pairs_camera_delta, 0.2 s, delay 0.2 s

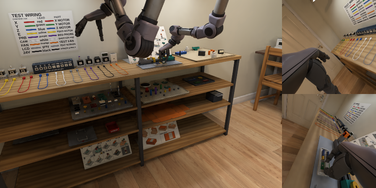R 176 -259 1469, -1 93 37, -100 -1 0, 3, tips 14 34 124, 22 60 125, 5 45 63, -12 42 56, -28 39 51. L -255 -290 946, -20 93 32, 98 16 14, 96, tips 15 12 123, 26 -105 124, 5 -106 125, -16 -106 122, -40 -102 103. Base. Camera 1236, -5 -92 -39

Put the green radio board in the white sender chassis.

R: position x=+0 y=+2 z=+1 rotation rx=+0.0 ry=+0.0 rz=-0.1 grip=-3 thumb thumb_x=+1 thumb_y=+10 thumb_z=-3 index index_x=-1 index_y=-10 index_z=-4 middle middle_x=+0 middle_y=+0 middle_z=+0 ring ring_x=+0 ring_y=+0 ring_z=+0 little little_x=+0 little_y=+0 little_z=+0 | L: position x=+0 y=+0 z=+0 | base forward=+0 left=+0 turn_left=+0.0
